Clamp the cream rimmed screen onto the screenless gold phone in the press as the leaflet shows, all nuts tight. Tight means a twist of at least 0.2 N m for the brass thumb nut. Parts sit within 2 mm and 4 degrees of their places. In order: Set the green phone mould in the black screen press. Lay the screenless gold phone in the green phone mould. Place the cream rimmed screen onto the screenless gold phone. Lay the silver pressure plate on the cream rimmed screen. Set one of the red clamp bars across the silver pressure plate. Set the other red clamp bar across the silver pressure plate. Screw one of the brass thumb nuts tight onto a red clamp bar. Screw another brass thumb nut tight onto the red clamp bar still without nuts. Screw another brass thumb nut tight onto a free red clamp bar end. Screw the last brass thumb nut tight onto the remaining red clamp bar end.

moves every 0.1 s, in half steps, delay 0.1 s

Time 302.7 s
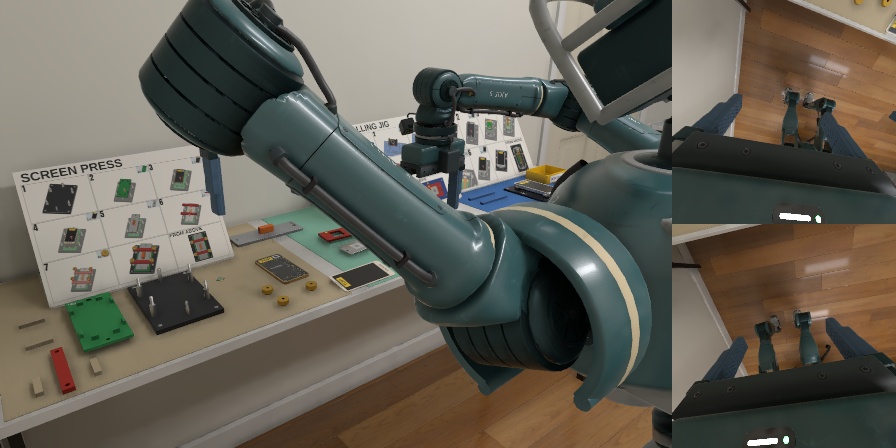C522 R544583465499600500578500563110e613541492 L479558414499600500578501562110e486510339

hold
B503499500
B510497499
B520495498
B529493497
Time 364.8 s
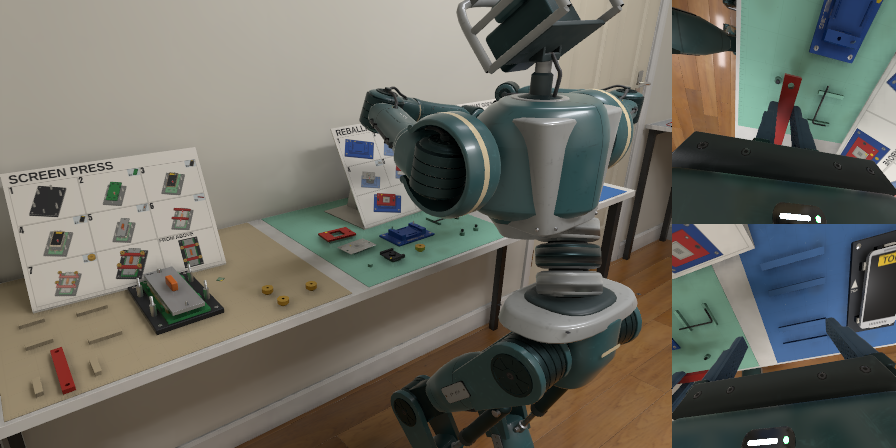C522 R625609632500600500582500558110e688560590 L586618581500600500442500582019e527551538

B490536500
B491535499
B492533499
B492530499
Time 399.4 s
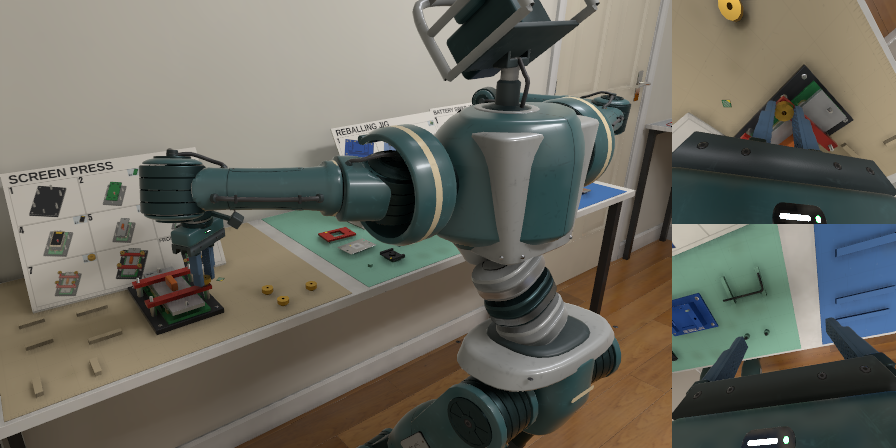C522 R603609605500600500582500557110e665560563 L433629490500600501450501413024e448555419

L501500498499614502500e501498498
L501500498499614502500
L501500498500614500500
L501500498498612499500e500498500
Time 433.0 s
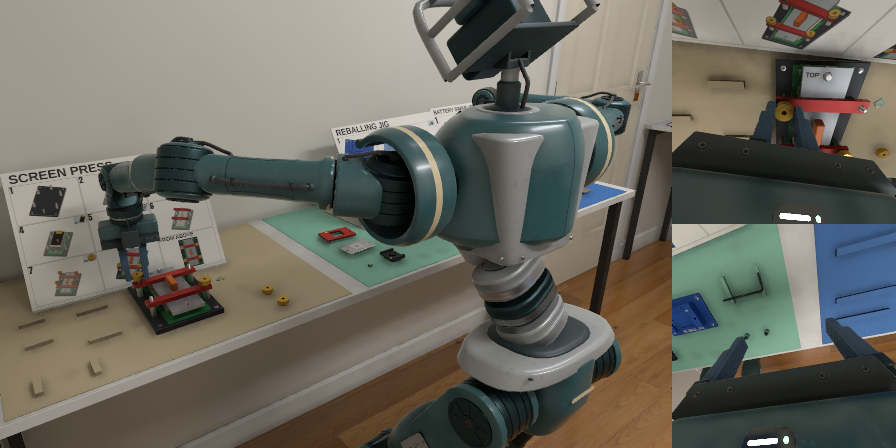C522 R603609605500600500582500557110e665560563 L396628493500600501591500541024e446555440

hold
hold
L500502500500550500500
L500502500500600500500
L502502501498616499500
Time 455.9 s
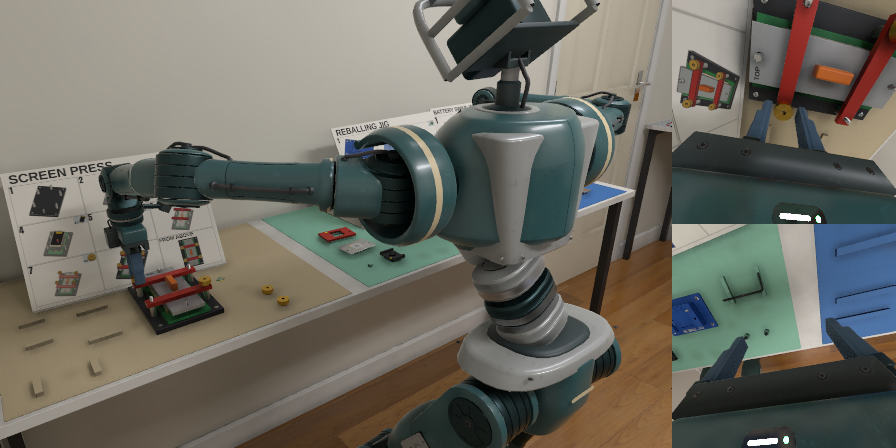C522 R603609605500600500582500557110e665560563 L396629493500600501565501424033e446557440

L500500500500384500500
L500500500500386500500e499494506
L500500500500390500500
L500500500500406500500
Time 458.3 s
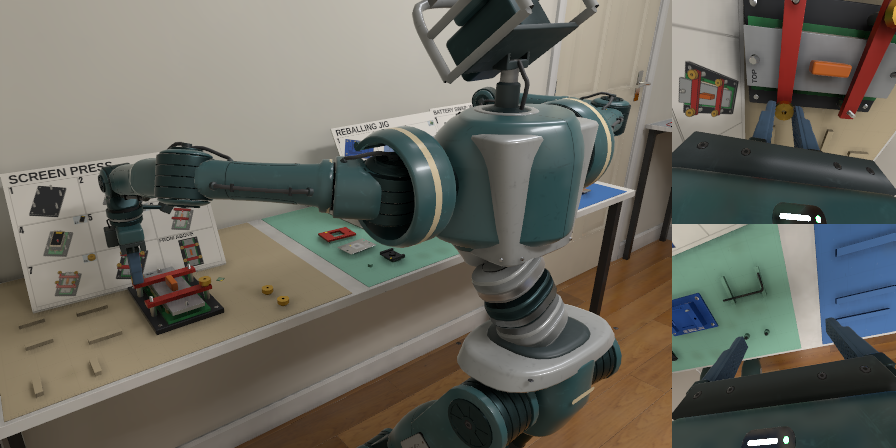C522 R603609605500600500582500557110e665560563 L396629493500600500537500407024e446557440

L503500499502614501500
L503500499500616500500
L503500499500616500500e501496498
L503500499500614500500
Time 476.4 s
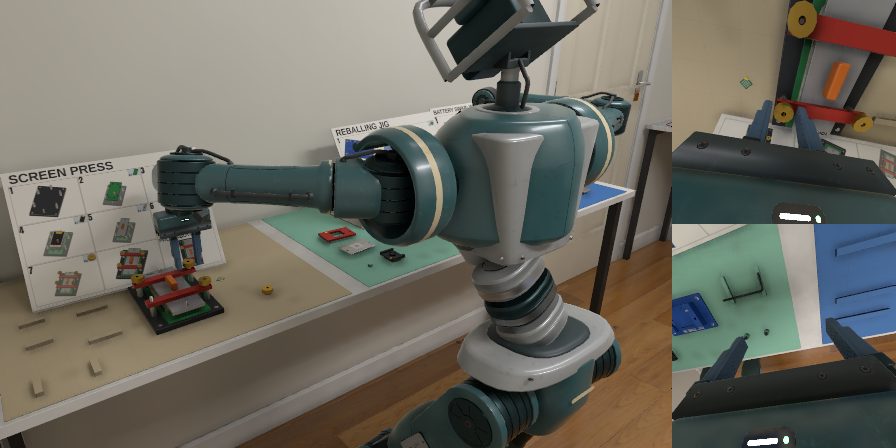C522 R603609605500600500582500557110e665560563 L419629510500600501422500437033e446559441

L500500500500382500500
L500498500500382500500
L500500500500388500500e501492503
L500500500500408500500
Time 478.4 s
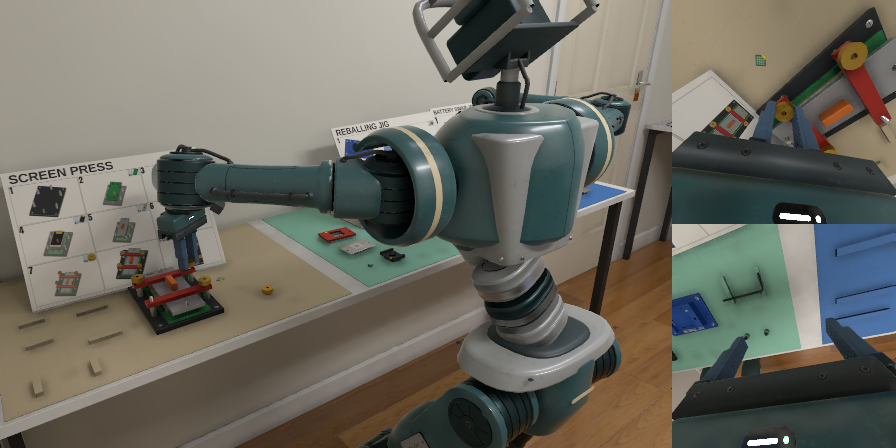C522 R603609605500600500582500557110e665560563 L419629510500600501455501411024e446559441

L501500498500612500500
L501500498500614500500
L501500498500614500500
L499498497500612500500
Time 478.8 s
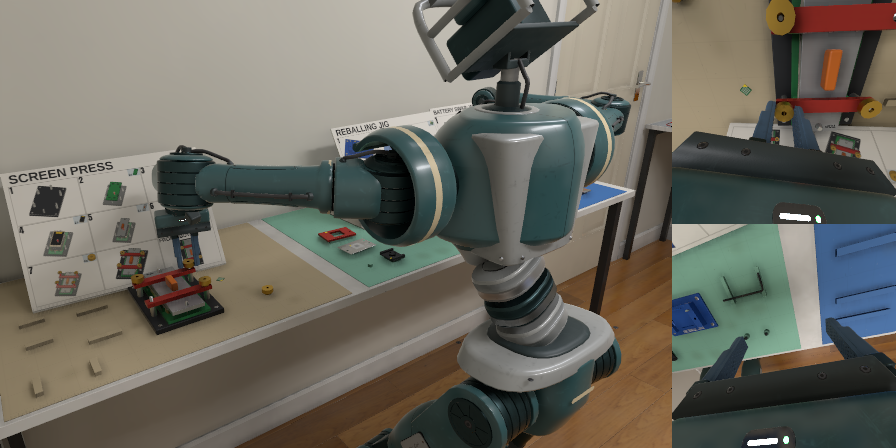C522 R603609605500600500582500557110e665560563 L419629510500600501403500475024e446560441

L499498497500612500500e501496498
L499498497500612500500
L499498497500612500500
L499498497500610500500
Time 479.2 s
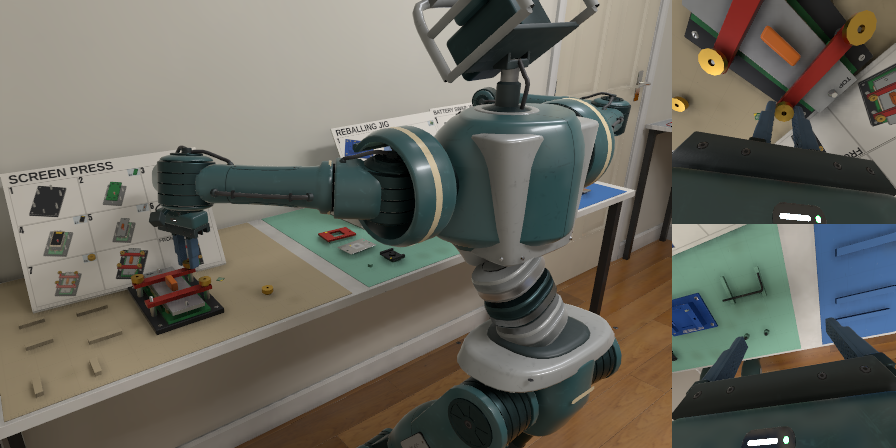C522 R604609605500600500582500557110e665560563 L419629510500600501418500558024e446560441

L499498497500612500500
L499498497500612500500
L498498499502612501500e500496500
L498498499502612501500
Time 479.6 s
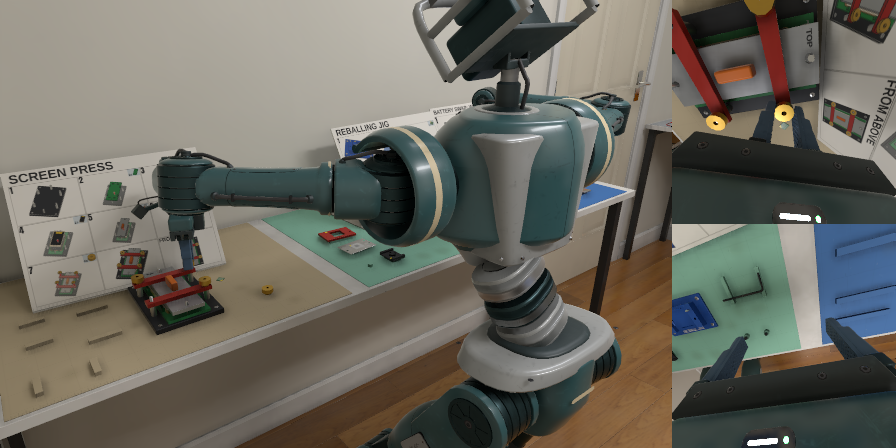C522 R603609605500600500582500557110e665560563 L419629510500600500490500599024e446561441

L498498499500612500500
L498498499500612500500
L498498499502604501500
L498498499500564500500
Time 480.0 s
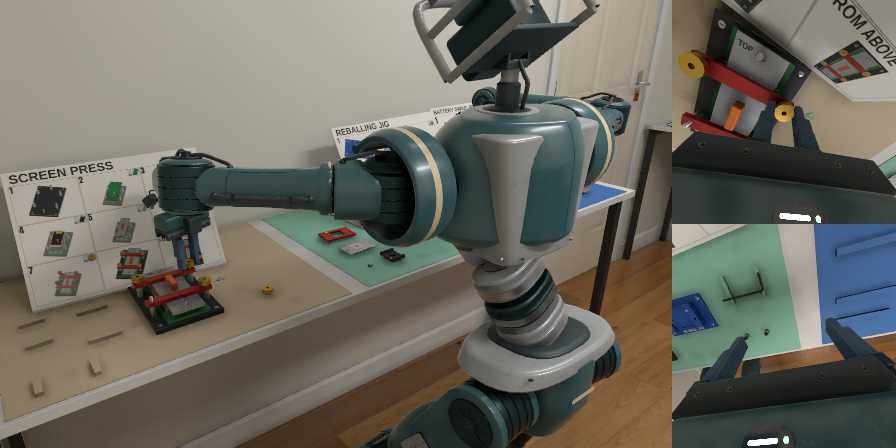C522 R603609605500600500582500557110e665560563 L419629510500600500569500573024e446561441

L500498500500522500500
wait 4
L500496500
hold
hold
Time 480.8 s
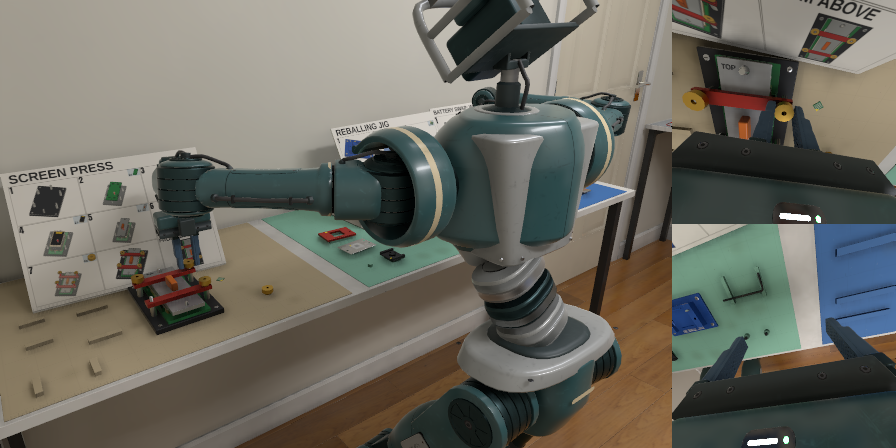C522 R603609605500600500582500557110e665560563 L419629510500600500586500550024e446561441

L500496500500500500510
L500496500500500500509
hold
hold
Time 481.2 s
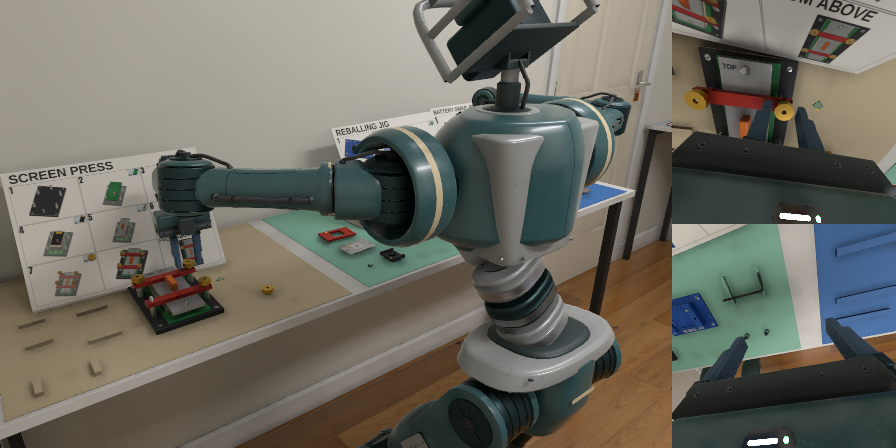C522 R603609605500600500582500557110e665560563 L419628510500600500586500550033e446561441

L500502500500474500500
L500500500500426500500e501494498
L500500500500394500500
L500500500500384500500
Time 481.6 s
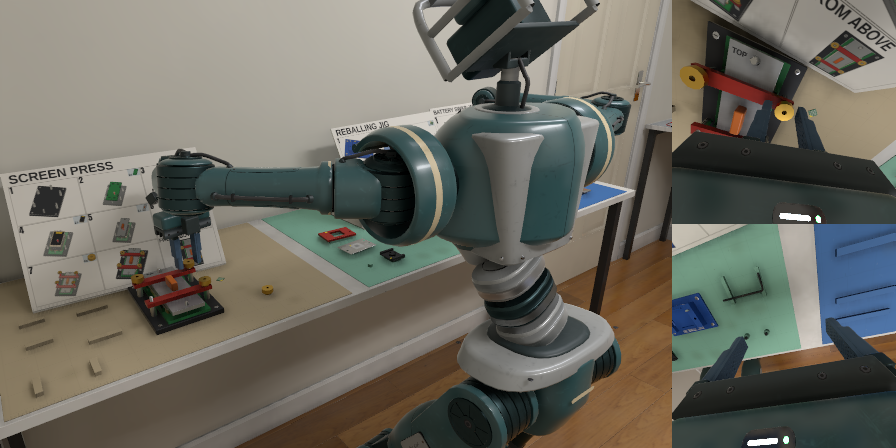C522 R603609605500600500582500557110e665560563 L419628510500600501562500578033e446561441

L500502500500382500500
L500500500500382500500e502492501
L501500498500382500500
L500498500500384500500
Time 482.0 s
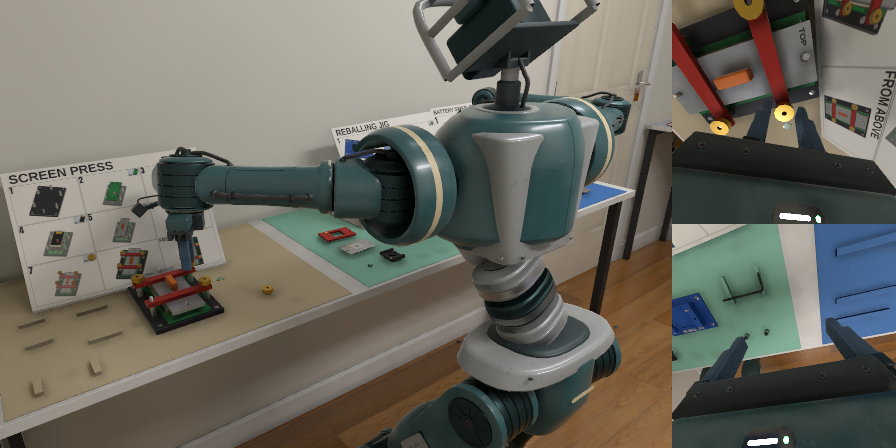C522 R603609605500600500582500557110e665560563 L419629510500600500477500597033e446560441

L500500500500382500500
L500500500500382500500
L500500500500384500500
L500500500500384500500e501496498
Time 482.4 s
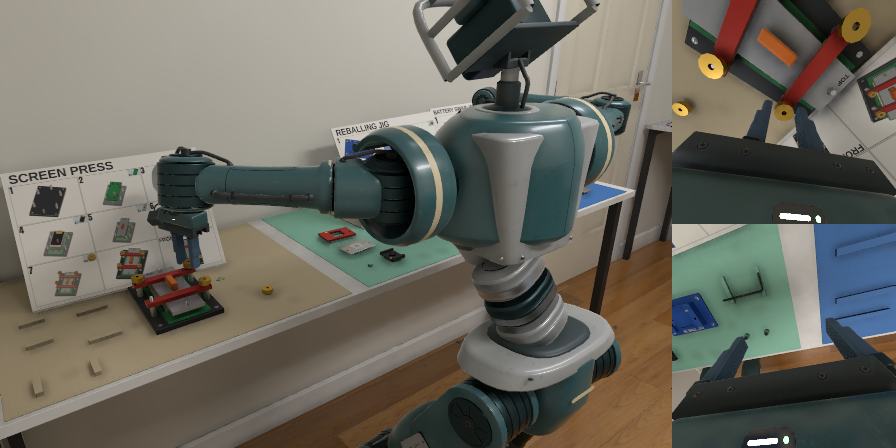C522 R603609605500600500582500557110e665560563 L419629510500600500410500543033e446560441

L500500500500382500500
L500500500500382500500
L500500500500384500500e501494503
L500500500500384500500
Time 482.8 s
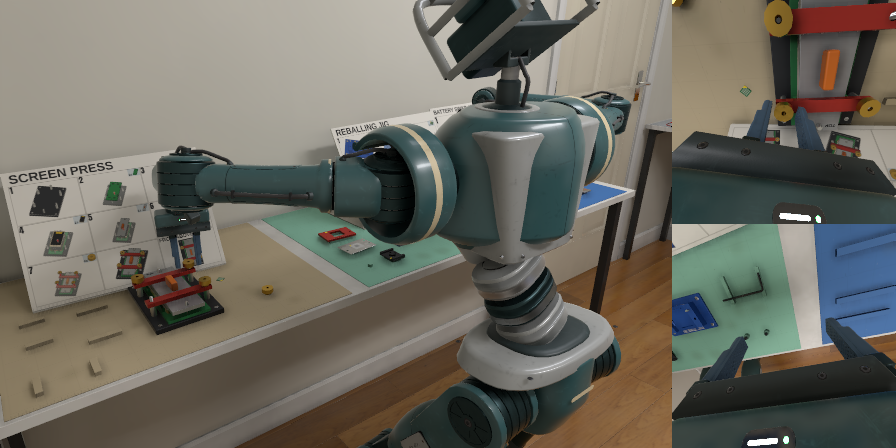C522 R603609605500600500582500557110e665560563 L419629509500600500410500456033e446560441

L500498500500384500500
L500498500500382500500
L500500500500382500500
L500500500500382500500e500494500
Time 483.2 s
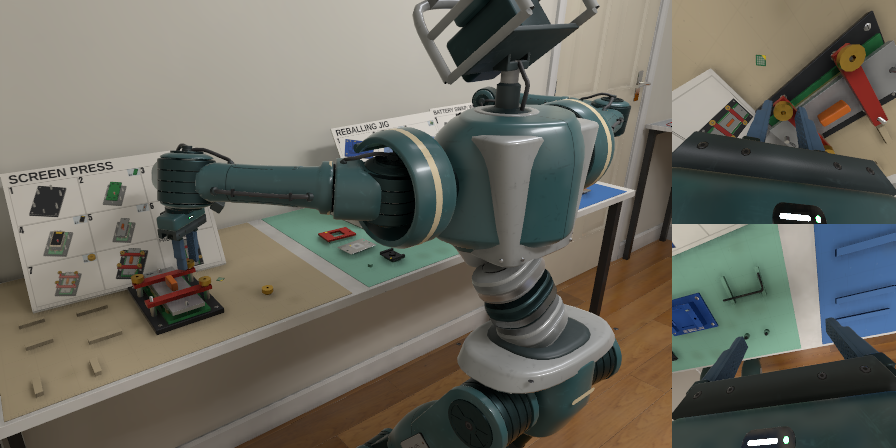C522 R603609605500600500582500557110e665561563 L419628509500600500479500402033e446559441

L500500500500398500500
L500502500500422500500
L500502500500450500487
L500500500500478500500
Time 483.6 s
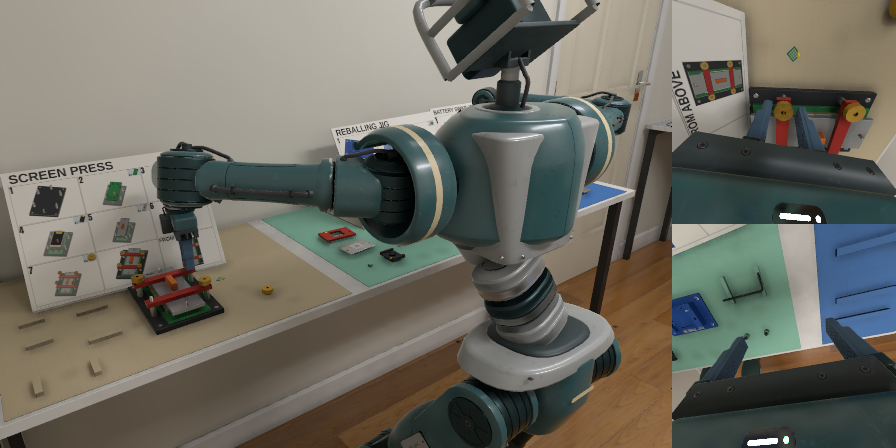C522 R603609605500600500582500557110e665560563 L419629509500600501546501411033e446558441

hold
hold
L500498500500526500500
L500500500500572500494
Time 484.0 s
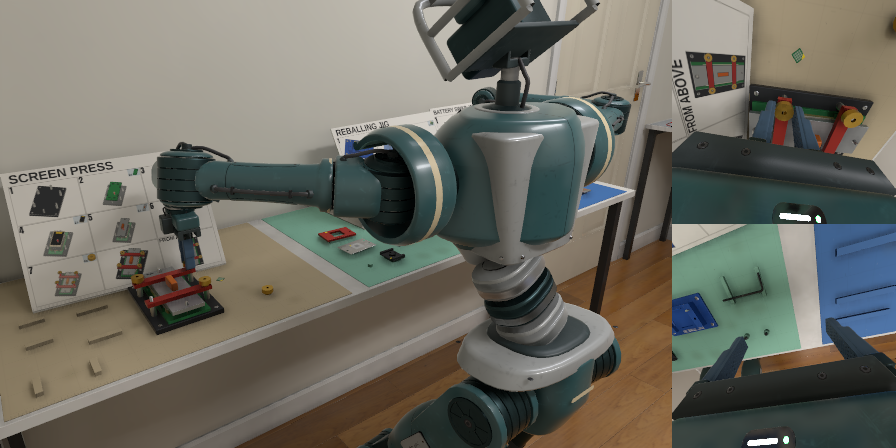C522 R603609605500600500582500557110e665560563 L419629510500600501549501413024e446558441

L501500498500602500500
L501498498499610502500e500496500
L501498498499612502500
L501498498500612500500
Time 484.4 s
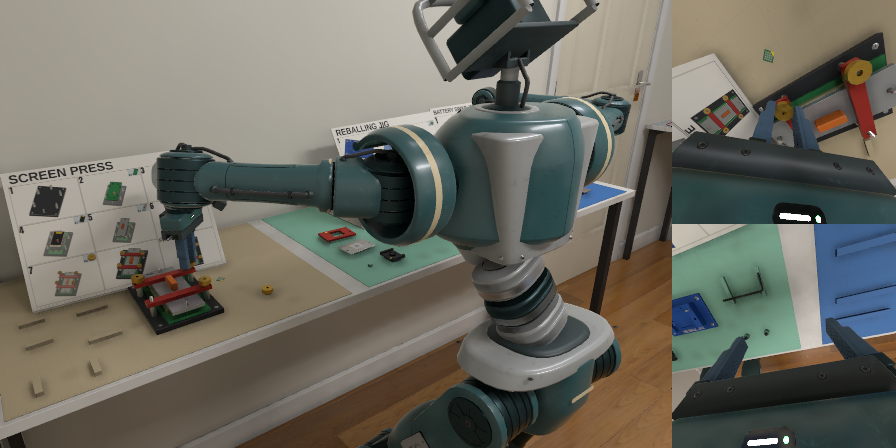C522 R603609605500600500582500557110e665560563 L419629510500600501475501403024e446558441

L501498498500612500500
L501498498500612500500
L501498498500612500500
L501498498500612500500e501498498
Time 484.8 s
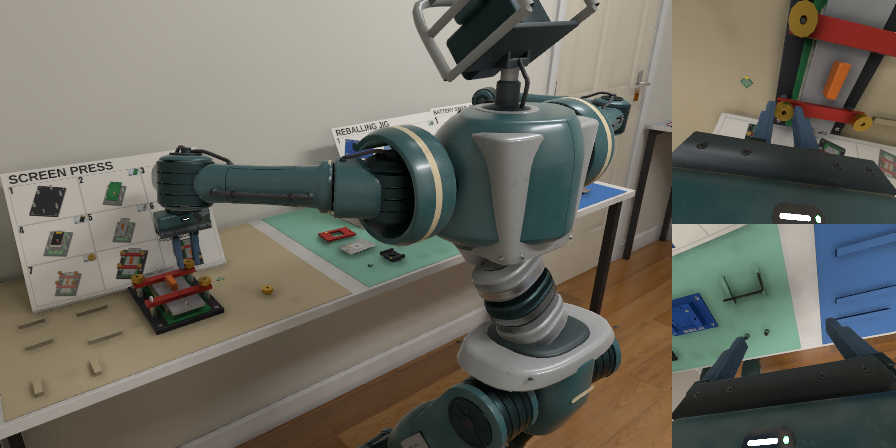C522 R603609605500600500582500557110e665560563 L419629510500600501411500455024e446559441

L499498497500612500500
L499498497499612502500
L499498497499612502500
L499498497500612500500
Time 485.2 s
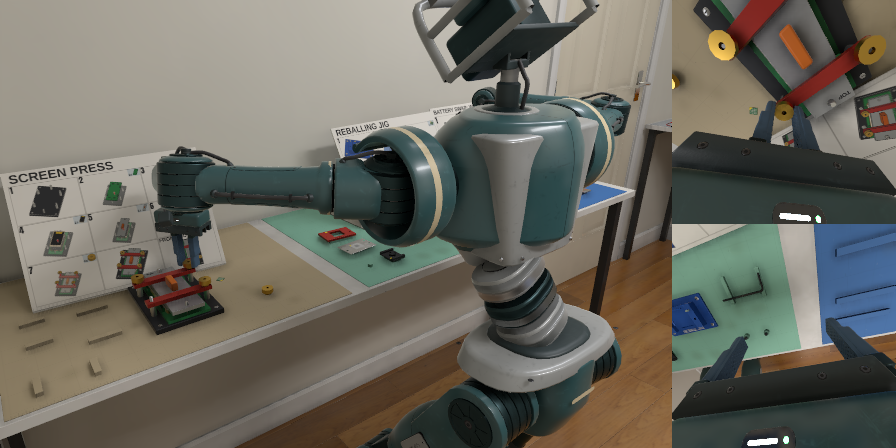C522 R603609605500600500582500557110e665560563 L419629510500600501408500539024e446560441

L499498497500612500500e500498500
L499498497500612500500
L499498497500612500500
L498498499500610500500
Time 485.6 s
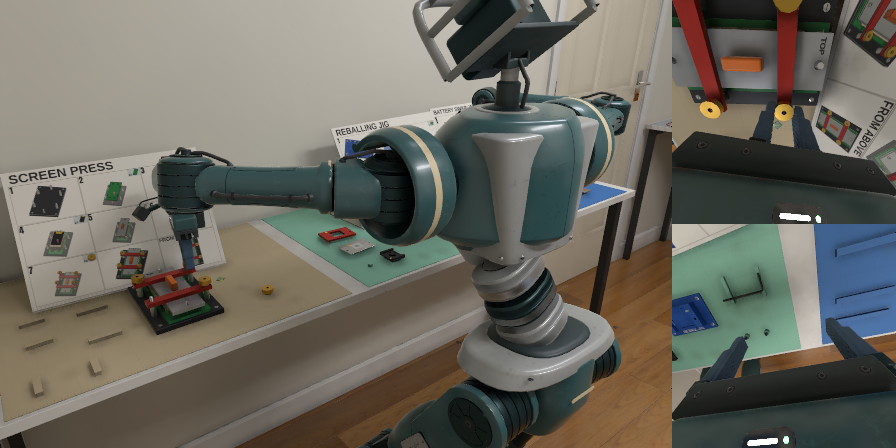C522 R603609605500600500582500557110e665560563 L419629510500600501469500595024e446560441

L498498499500612500500
L498498499502612501500e501496498
L498498499502612501500
L498498499500612500500
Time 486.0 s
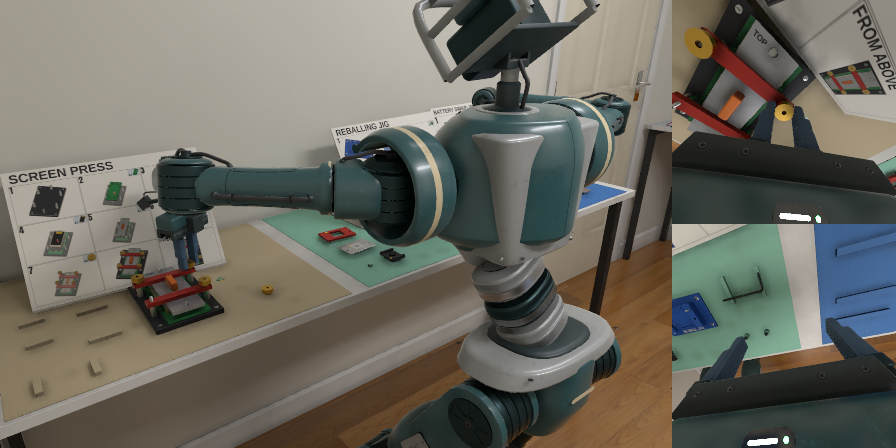C522 R603609605500600500582500557110e665560563 L419629510500600501551499586024e446561441

L498498499500586500500
L500498500500540500500
L500498500500510500500
hold
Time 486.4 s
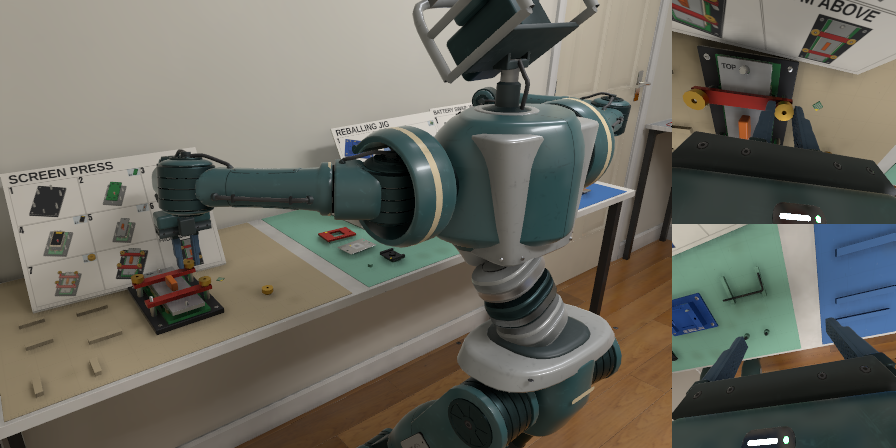C522 R603609605500600500582500557110e665560563 L419629510500600500586500551024e446561441

hold
L500498500500500500510
L500498500500500500509
hold
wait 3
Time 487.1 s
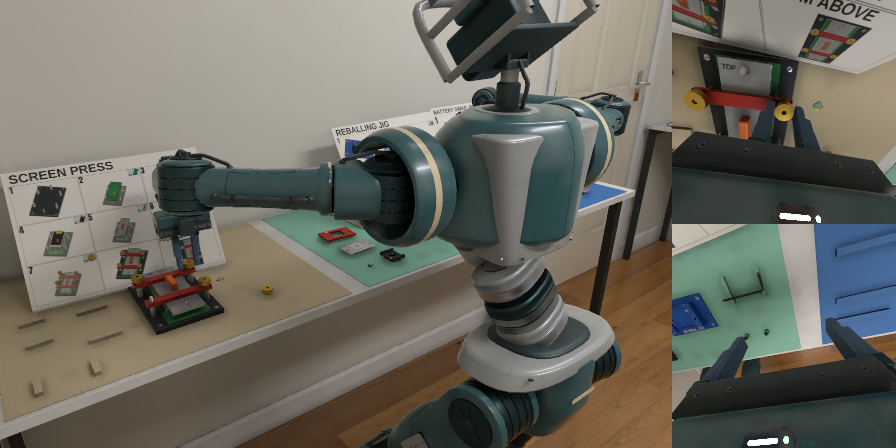C522 R603609605500600500582500557110e665560563 L419629510500600500586500551030e446561441

hold
hold
L500500500500474500500
L500500500500426500500
L500500500500394500500e501494498
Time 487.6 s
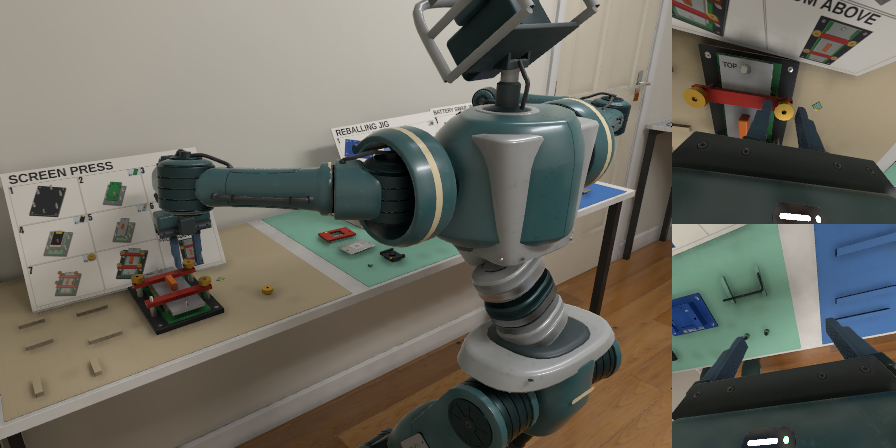C522 R603609605500600500582500557110e665560563 L419628510500600500582500557033e446561441

L501500498500384500500
L500500500500382500500
L498502499500382500500
L500500500500384500500
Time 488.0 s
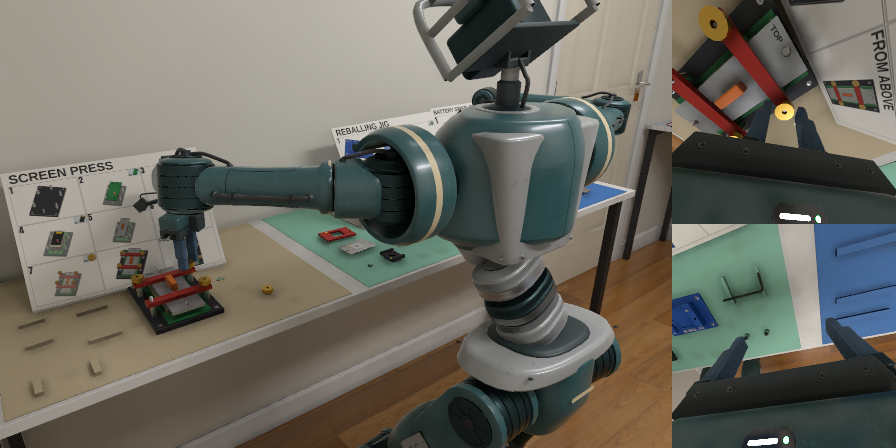C522 R603609605500600500582500557110e665560563 L419628509500600501511499599033e446560441

L500500500500382500500e501492503
L500500500500382500500
L500498500500382500500
L500500500500384500500
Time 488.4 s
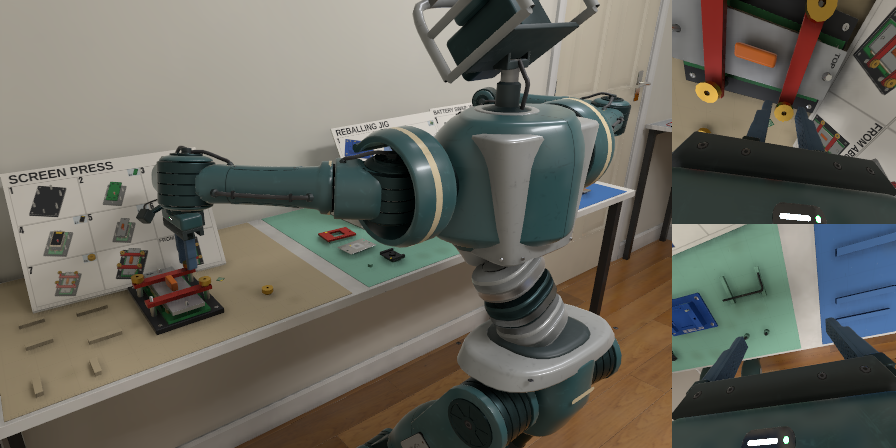C522 R604609605500600500582500557110e665560563 L419629510500600501429499570033e446560441

L500500500500384500500
L500500500500384500500
L500500500500382500500e501494498
L500500500500382500500
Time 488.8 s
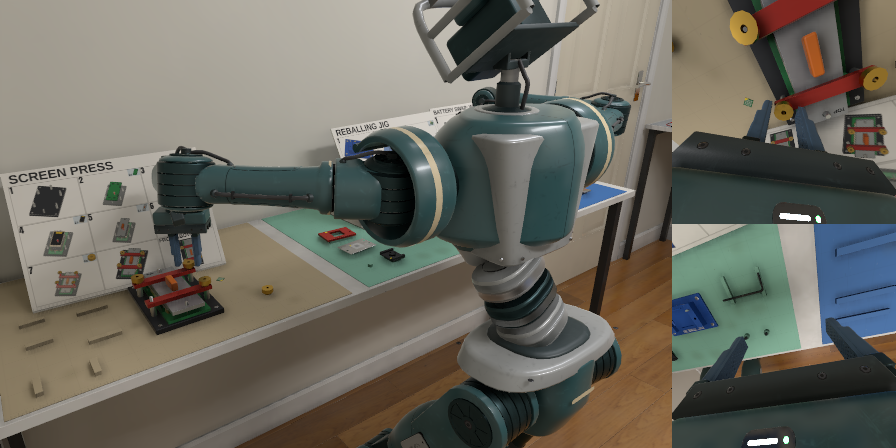C522 R603609605500600500582500557110e665560563 L419628510500600501401500488033e446560441

L500500500500382500500
L500502500500384500500
L500500500500384500500e501490503
L500500500500382500500
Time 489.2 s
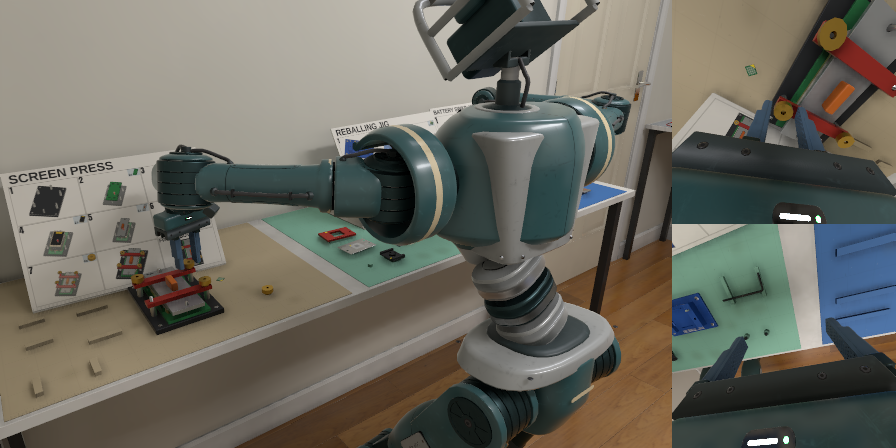C522 R603609605500600500582500557110e665560563 L419629509500600501447500415033e446559441

L500498500500384500500
L500500500500398500500
L500500500500420500500
L500500500500450500487
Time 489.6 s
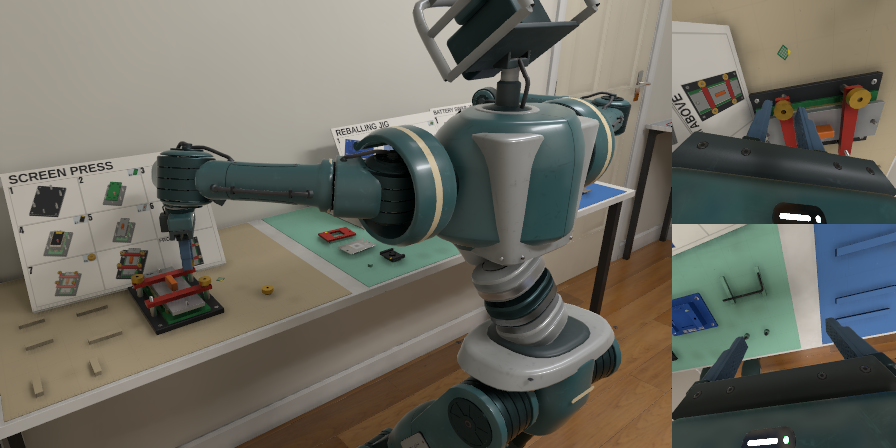C522 R603609605500600500582500557110e665560563 L419629509500600501529501404033e446558441

L500500500500478500500
hold
hold
L500500500500526500500
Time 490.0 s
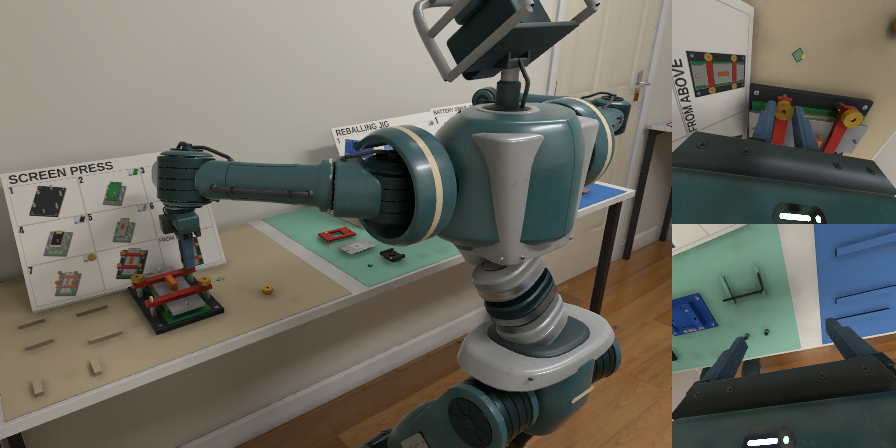C522 R603609605500600500582500557110e665560563 L419629510500600501551501414025e446558441

L500500500500572500494
L501500498500602500500
L501500498500612500500
L501500498500612500500e500498500
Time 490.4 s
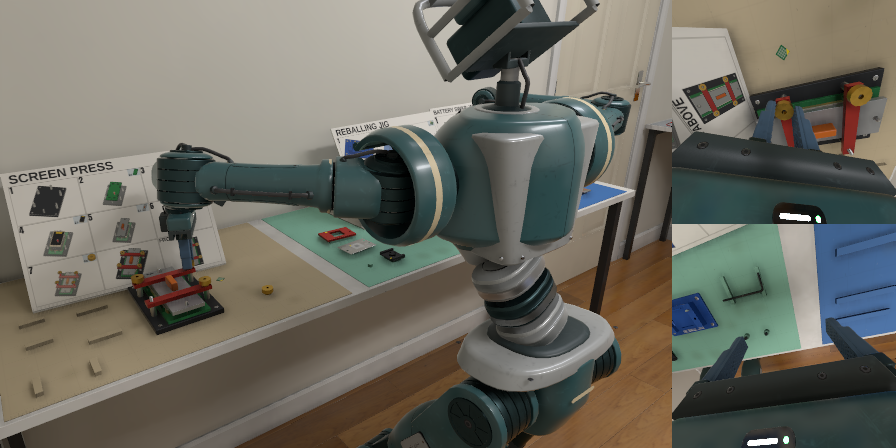C522 R603609605500600500582500557110e665560563 L419629510500600501507501400024e446559441

L501500498500610500500
L501500498500612500500
L501500498500612500500
L501500498500612500500
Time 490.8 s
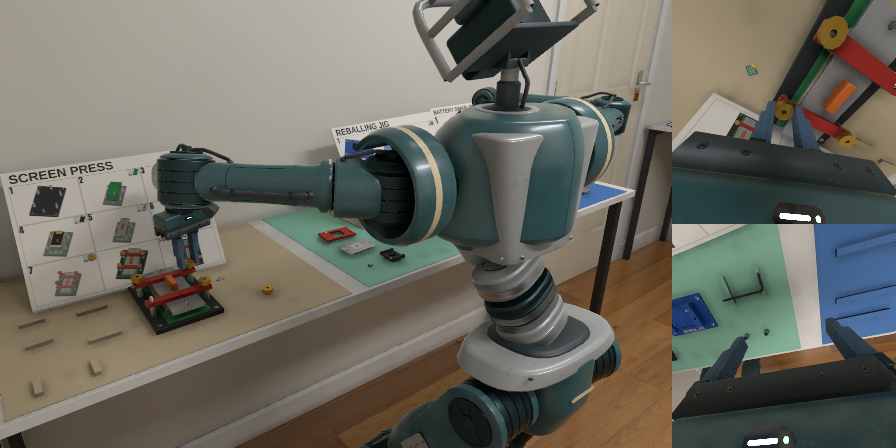C522 R603609605500600500582500557110e665560563 L419629510500600501429501429024e446559441

L501500498499612502500e501496498
L499500497499612502500
L499500497500612500500
L499500497500612500500
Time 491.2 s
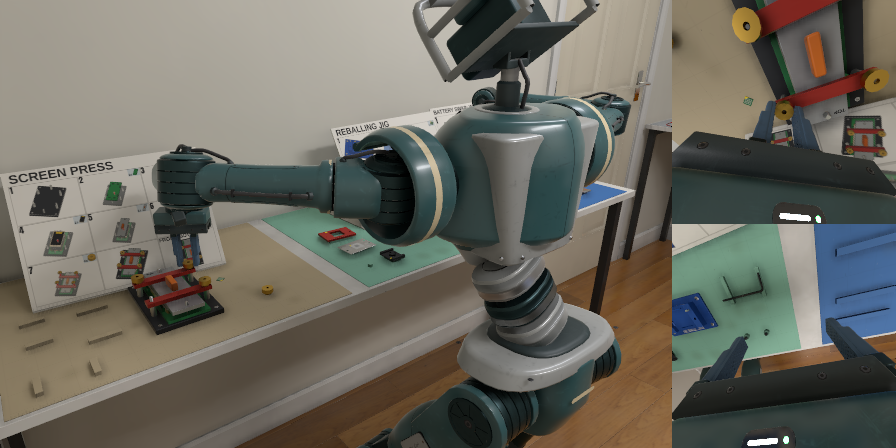C522 R603609605500600500582500557110e665560563 L419629510500600501400500508024e446559441

L499500497500612500500
L499500497500612500500
L499500497500610500500e501498498
L499500497500612500500
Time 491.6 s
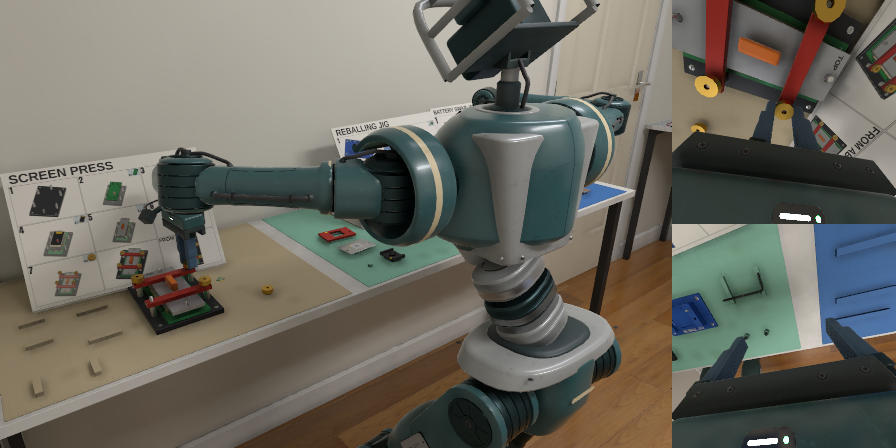C522 R603609605500600500582500557110e665560563 L419629510500600501441500580024e446560441

L498500499499612502500
L498498499500612500500
L498498499500612500500
L498498499502612501500e500496500
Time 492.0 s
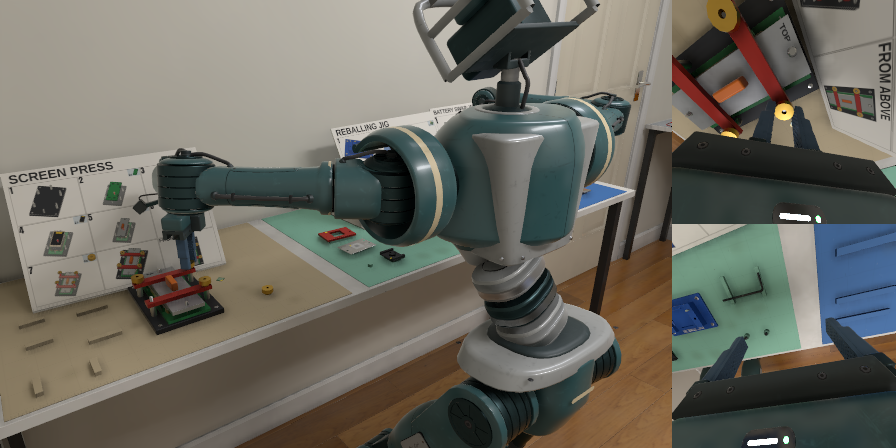C522 R603609605500600500582500557110e665560563 L419629510500600500522500598024e446561441

L498498499502612501500
L498498499502586501500
L498498499500540500500
hold
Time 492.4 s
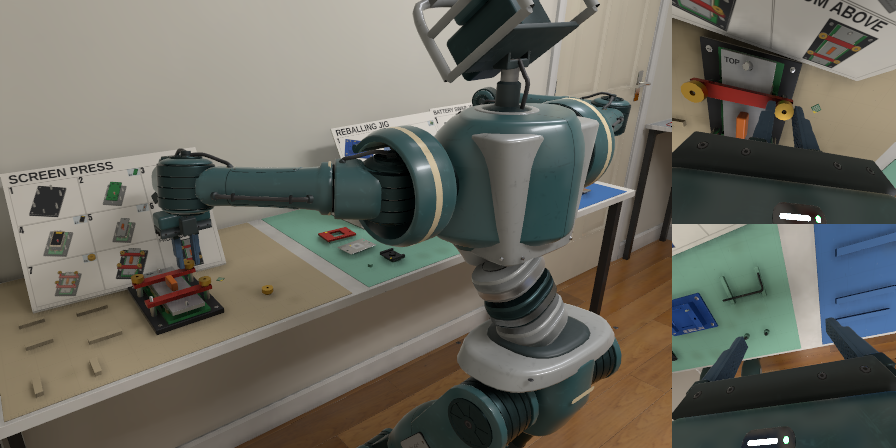C522 R603609605500600500582500557110e665560563 L419629509500600501584500554024e446561441

hold
L500498500500500500510
L500498500500500500509
hold
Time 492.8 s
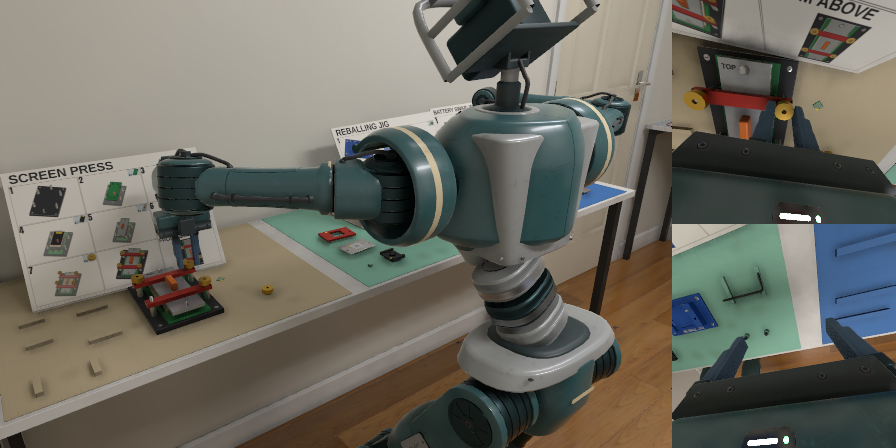C522 R603609605500600500582500557110e665560563 L419629509500600500587500550027e446561441

hold
L500500500500490500500
L500500500500450500500
L500500500500406500500
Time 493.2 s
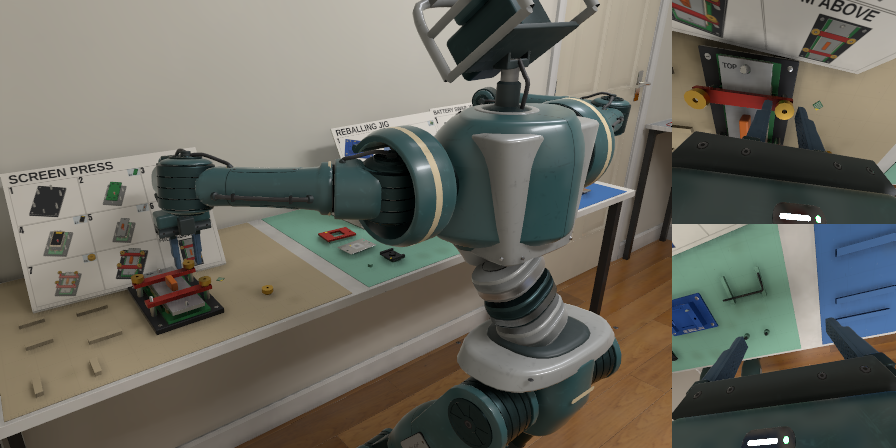C522 R603609605500600500582500557110e665560563 L419628509500600500585500553033e446561441

L500502500500386500500
L500500500500384500500e500496500
L500500500500384500500
L500500500500384500500
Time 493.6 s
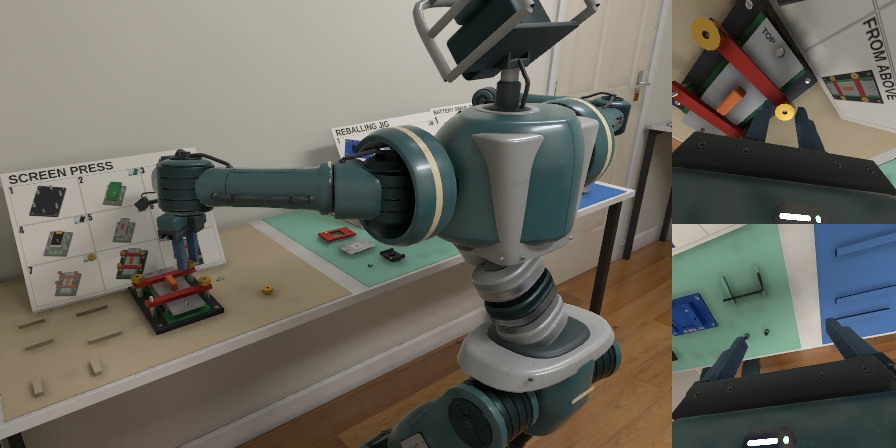C522 R603609605500600500582500557110e665560563 L419628509500600501522499598033e446561441

L500502500500384500500
L500500500500382500500e502492501
L500500500500382500500
L499498502500384500500
